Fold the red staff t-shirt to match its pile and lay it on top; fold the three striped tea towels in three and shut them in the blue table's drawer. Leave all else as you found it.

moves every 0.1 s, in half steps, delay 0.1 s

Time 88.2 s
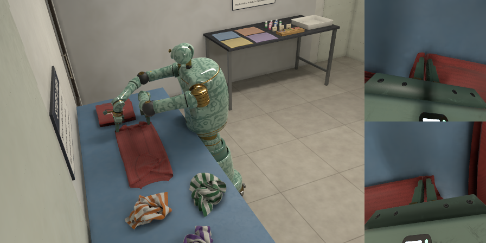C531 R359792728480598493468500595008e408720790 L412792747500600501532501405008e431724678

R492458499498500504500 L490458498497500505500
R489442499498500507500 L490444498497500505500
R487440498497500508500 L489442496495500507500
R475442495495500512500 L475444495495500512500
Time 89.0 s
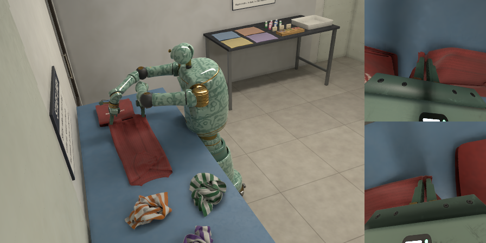C531 R350773727467594489467500595008e408711792 L403773745487599495532500405008e430709679

R455444494495500518500 L454446493492500518500
R455454497493500517500 L454454496493500517500e503474513
R455462500495500515500 L456462499495500515500
R455468500495500515500 L455468500495500515500
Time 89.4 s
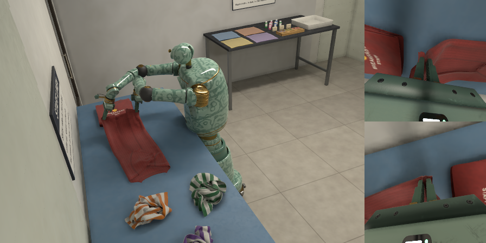C531 R340762726456589485467500595008e408707791 L393762744474596490532499405008e431701681

R455466500495500515500 L455468500495500515500
R456466501495500512500 L454468503496500517500
R459468502495500512500 L459470502495500515500
R474480501498500510500 L474480501
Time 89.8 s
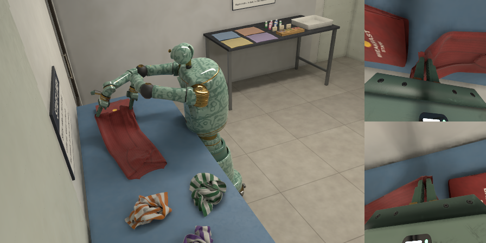C531 R330755726448583482467500595008e408706788 L383755744464592487533500405008e432697685

L492492499498500504500
L500498500
hold
hold
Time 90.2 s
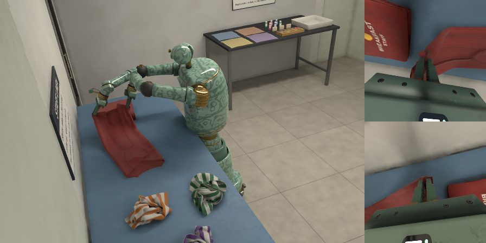C531 R327753726445581481467500595008e408706787 L380753744460591486533499406008e432696687

hold
L503500500
hold
L503500500
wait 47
R497520508 L498518510502500499500
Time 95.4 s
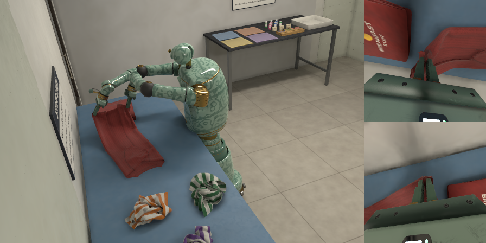C531 R327753726445581481467500595008e408706787 L380753744460591486533499406008e432696687

R495540518499500498500 L496538520503500495500
R491550524 L494550524505500493500
R493544522 L494544521503502495500
R498526513 L498528513
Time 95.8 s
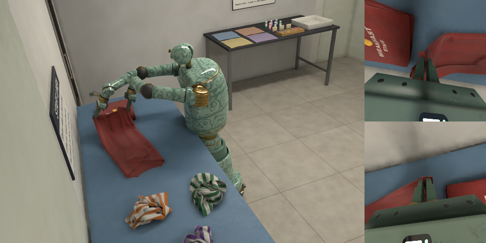C531 R325761729445581481467500595008e408710789 L379761748464592488533500406008e432701690

hold
R502498499500502500500
R502498499
hold
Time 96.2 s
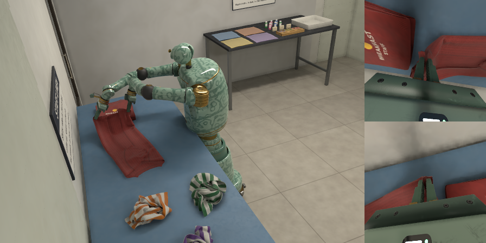C531 R325764730445582481468500595008e408712790 L379764749464593488532500405008e432703692

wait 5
B500499500
B501491500
B503479500
R500498506 B505466501
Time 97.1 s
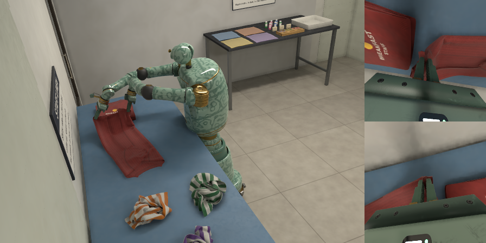C531 R325764731445582481468500595008e407712791 L378764749464593488532501405008e431703693

R498500507499500498500 B506455501
B508447501
R501498502 B508441501
B509439501
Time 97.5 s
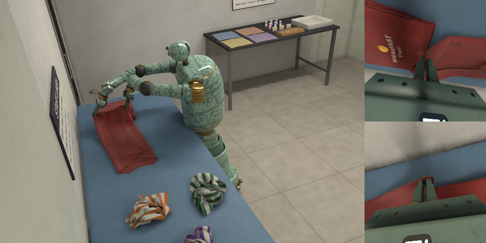C531 R319764748446582481468501595008e402712807 L373764766464593488532500405008e426703710

B508440501
B508444501
B507451501
B506460501
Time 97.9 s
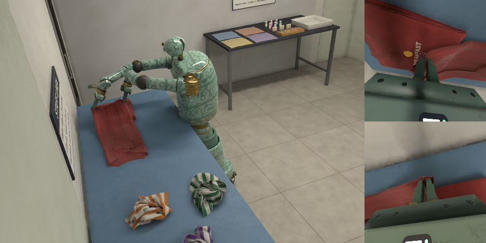C531 R311764772446582481467501595008e393712831 L364764790464593488532500405008e418703733

B504472501
B502485500
hold
hold
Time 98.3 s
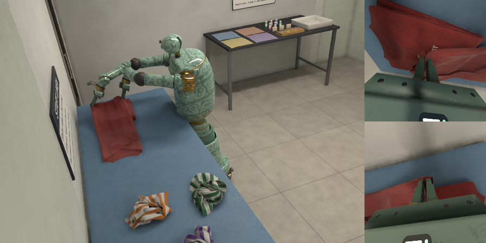C531 R307764784446582480467501594008e389712843 L360764802464593488533500406008e413703745

hold
hold
hold
hold
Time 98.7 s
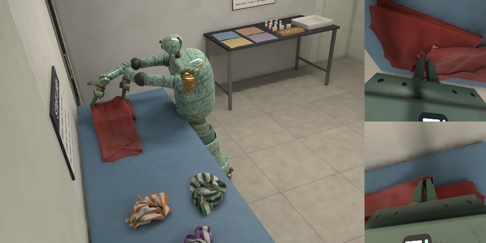C531 R307764783446582481467501595008e389712843 L360764802464593488533500405008e413703745

hold
hold
hold
hold
R512506508500500497500 L512506508502500493500
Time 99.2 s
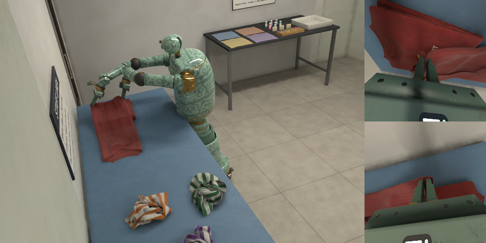C531 R307764783446582481467501595008e389712843 L360764802464593488533500405008e413703745

R521514518503500495500 L524514519505500488500
R527518524503500492500 L531516523505500485500
R527516522503500492500 L530516522505500485500
R527516522503500492500 L530516522505500485500
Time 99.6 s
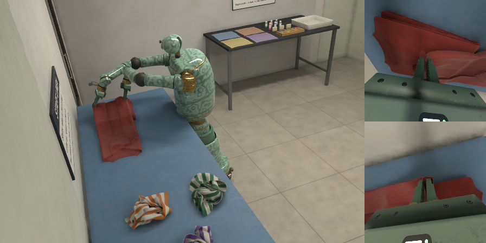C531 R310766786449584482467500594008e389712847 L364766805471595490533500405008e413705747

R524516521503500495500 L528516520504500486500
R516510515502500496500 L518510514503500492500
L508502506
hold
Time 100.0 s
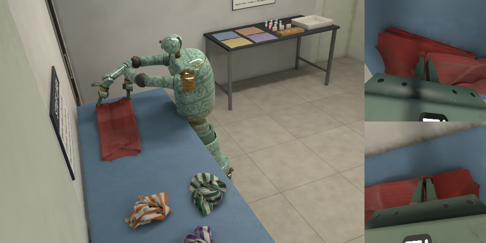C531 R315769790452586484467500595008e389712853 L369769809480598493533500405008e414707749

hold
hold
hold
B500498500
B502489501
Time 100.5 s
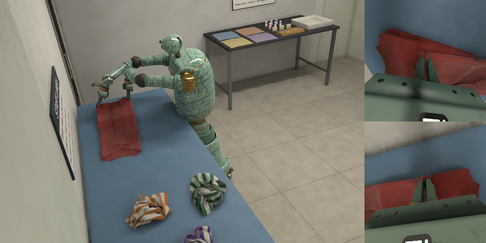C531 R315769790453587484467500594008e389712852 L369769809480598494533500405008e414707749

B504474501
B505461501
B506454501
B506455502
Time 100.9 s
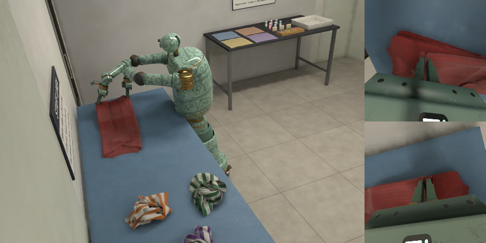C531 R311770801453587484467500594008e385712861 L365769820480598494533500406008e411707758

B506463502
B504477501
hold
hold
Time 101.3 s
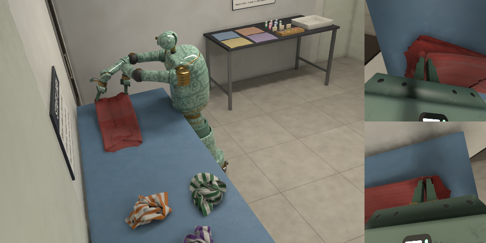C531 R306770814453587483467500594008e380712875 L360770833480598493533500406008e406707772

hold
hold
R500500503
hold
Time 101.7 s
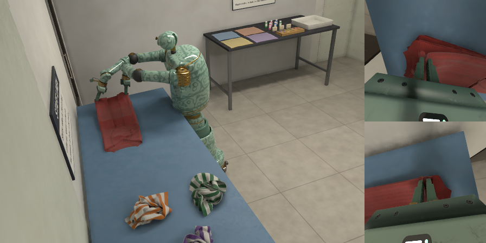C531 R307769813453587483467500594008e380712875 L361769832480598493533500406008e406707772

hold
hold
hold
hold
R501508502502500499500 L501508502503500497500
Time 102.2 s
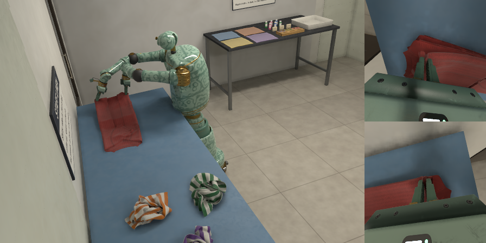C531 R307769813453587483467500594008e380712875 L361769832480598493533500406008e406707772

R500518506502500496500 L501518504509500495500
R499524508 L500524506510502494500
R499522508502502496500 L500524506510502494500
R501522507502502496500 L501522507510502494500
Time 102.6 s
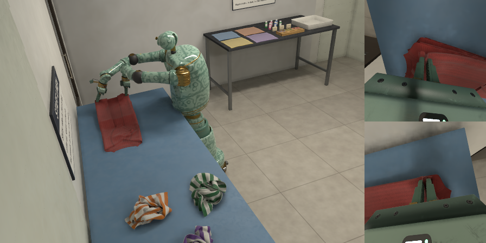C531 R306773814455588484467500594008e380713875 L360773832483599498533504406008e405710771

R501522507502500496500 L501522507510500494500
R500522506502500496500 L500522506510500494500
R500522506 L498522504509500495500
R501522504 L498522504507502496500
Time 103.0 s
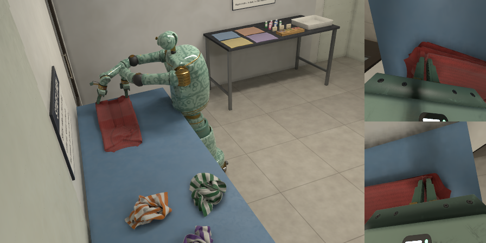C531 R306778815457589485467500594008e380716873 L360778834488599505533509406008e405715770

R500520506502500499500 L500520506507502496500
R500514506 L500514506
R500508500
hold
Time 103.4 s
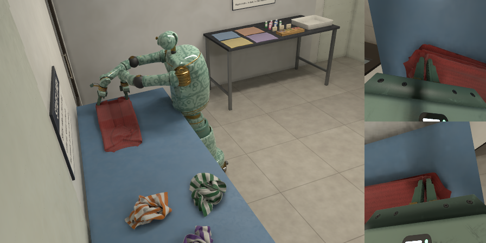C531 R306781816458590486467499594008e380718873 L360781834491599510532512406008e405719770

hold
hold
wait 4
R498506504499500498505 L498502504501500502505
R498506507499500498512 L498502507501500502512
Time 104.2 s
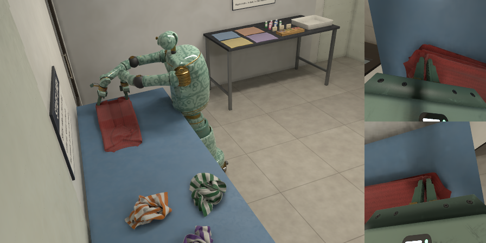C531 R306781816458590486467500594012e380718873 L360781835491599510532512406008e405719770

R497504508 L497502508504498502500
R498500510500500500510 L498500507504498502510
R496502511 L497500508503500503500
R497500508500500500510 L498502507503500503510
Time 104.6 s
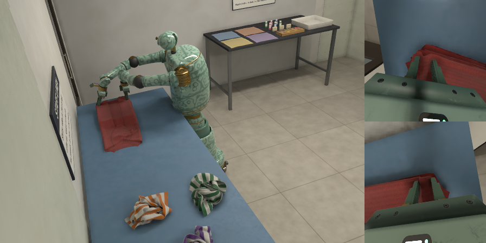C531 R305782818459590485467500594030e380718874 L359781836490599512533515407030e405719771

R497498508 L498500507
R498494507 L500498506503500503503
R501474502 L500476503
R506450495498500501504 L502452496501498504500
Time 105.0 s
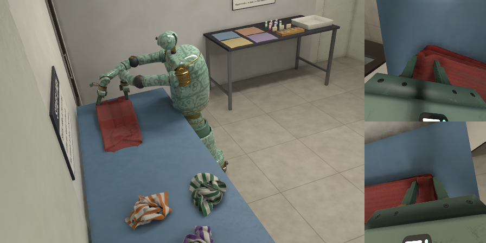C531 R305781819459590485467500595040e380718875 L359781837488598513532517407043e406719771

R509434492 L503436492500498506500
R514436488500500503500 L506436489498500504500
R517454471 L515442468496500501500
R524472452500500503500 L525450446493500498500
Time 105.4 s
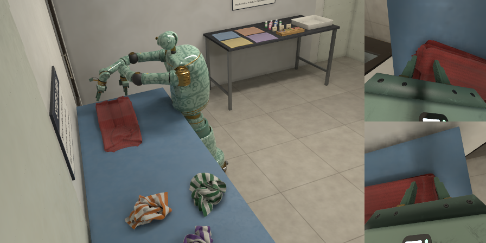C531 R307768816457589485467500594044e380710876 L360766834485598512532516407042e404709765

R530482440 L530452431492500497500e497466436
R531482441498500504500 L532452430490500495500
R531484444 L533452431490500495500
R531482444 L533452434490500495500
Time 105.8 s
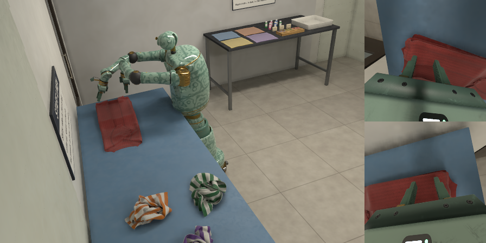C531 R313765805456588484467500594044e380708872 L365758822487599507532511406042e404704755

R531482441500500503500 L533452431490500495500
R531482441498500504500 L532452430489500494500
R529484442 L533454431489500494500
R528484447498500501500 L531456438490500495500
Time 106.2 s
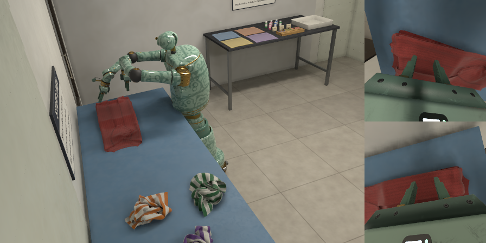C531 R319761793454587484467500594044e381706865 L372748807490599500533504406042e407695743

R518488466 L520472459
R508494488498500501500
hold
L500498503499500498500
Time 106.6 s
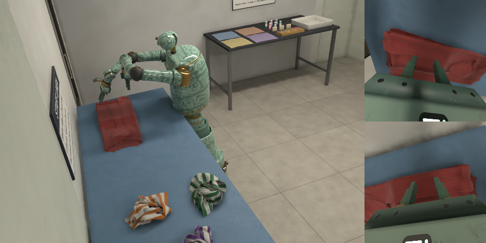C531 R322760787453587483468501595044e381704859 L375743801491600497532500405042e409689736

L503498500
hold
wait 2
R501500502
hold
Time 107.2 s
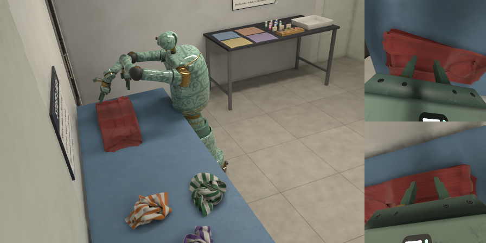C531 R322760787453587483467501595044e381704859 L375743800492600497532500405042e409689736

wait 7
B500502500
B499507500
B498515500
B497523500
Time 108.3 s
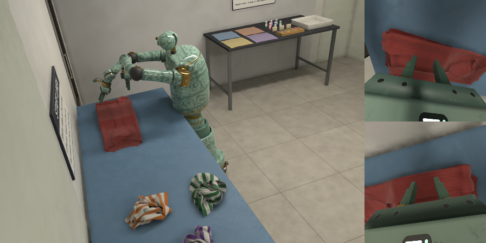C531 R322760785453587483467501595044e382704857 L376743798492600497532500405042e410689734

B496531500
B495539501
B494545501
B493551500
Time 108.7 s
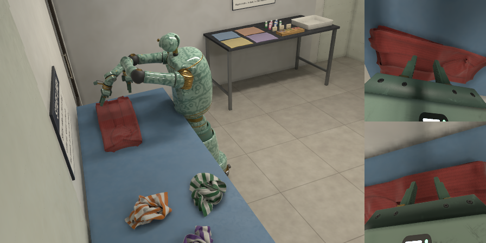C531 R327760772453587483467501594044e386704847 L380743785492600497533500405042e414689723

B493555500
B493559501
B492561501
R502500499 B492562501
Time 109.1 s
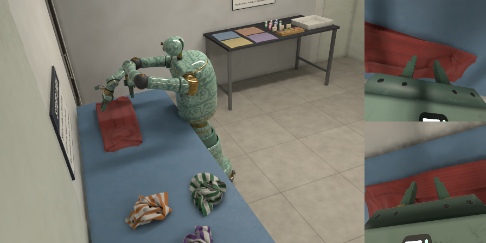C531 R335760749453587483467501594044e393704825 L388743762492600497533500406042e421689701

B492562500
B492560500
B493558501
B493554501
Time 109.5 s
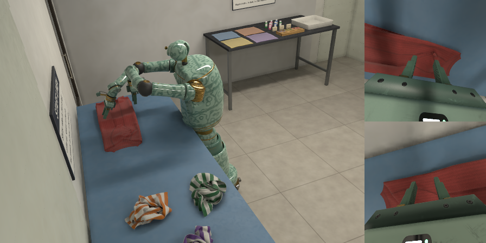C531 R343760724453587483467501594044e402704800 L397743737492600497533500406042e430689677

B494550501
B494544500
B495537500
B496529500
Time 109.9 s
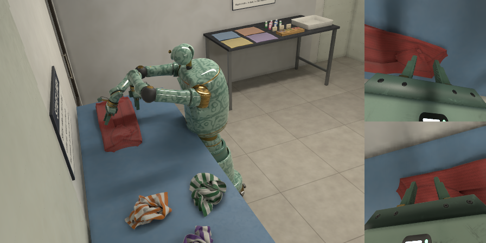C531 R350760704453587483467501594044e409704779 L403743718492600497533500406042e437689656

B497522501
B498514500
hold
hold
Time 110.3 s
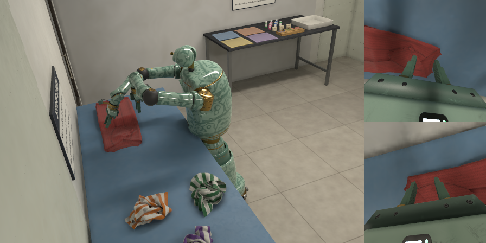C531 R353760696453587483467501594044e412704769 L406743710492600497533500406042e441689646

B500500500
hold
hold
hold
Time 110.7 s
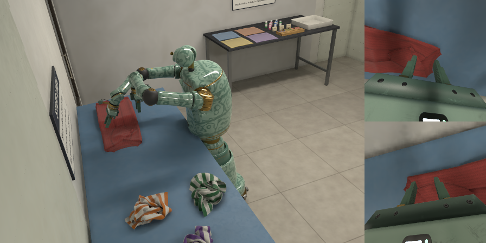C531 R353760696453587483467501594044e412704769 L406743710492600497533500406042e441689646

hold
hold
R499514487500500503500 L498530489498500510500
R498530473498500507500 L493562477495500518500
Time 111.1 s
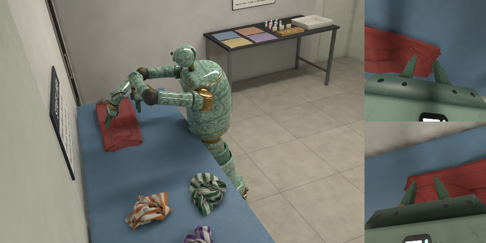C531 R353760696453587483467501594044e412704769 L406743710491600497533500406042e441689646

R497538466498500507500 L488576471493500522500
R495536467498500507500 L488574471491502524500
R494536468497500508500 L490574474491502524500
R495538467498500510500 L490572474493500522500
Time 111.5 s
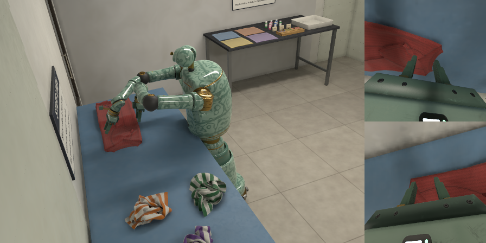C531 R351768690449584482467500594044e413710763 L404759704475596491532500405042e440696642

R495536467499502508500 L489572472493500522500
R495536470498500507500 L490572474493500522500e498542491
R497540479497500505500 L491564481
R497542487498500507500 L492556488498500504500
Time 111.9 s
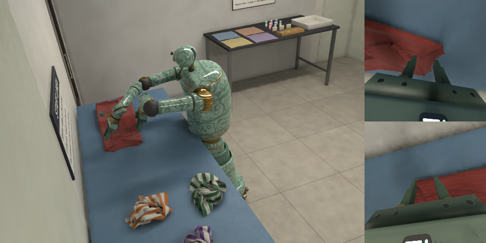C531 R350778683444581481467500595044e417718754 L401777698460591487533500405042e440705639

R496544490498500507500 L492552491
R496540493 L493548492
R499524496 L496530495
R502508499498500501500
